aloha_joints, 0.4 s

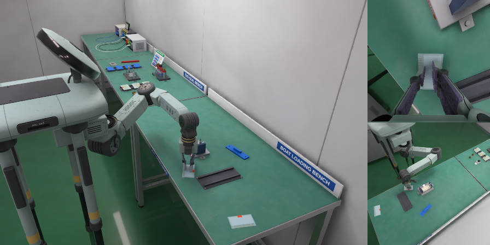R joints -36 106 79 126 71 89 -148, 550 -188 20, 0 0 -100, 84 -55 0, 16. Torso joints 575. Base. Camera -41 -1114 870, 45 75 -49, 86 -51 1
[-0.625, 1.848, 1.379, 2.197, 1.240, 1.557, -2.586, 0.14, 0.575, 0.000, 0.000, 0.000]

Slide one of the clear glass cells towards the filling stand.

[-0.677, 1.813, 1.352, 2.249, 1.245, 1.583, -2.366, 0.14, 0.574, 0.000, 0.000, 0.000]
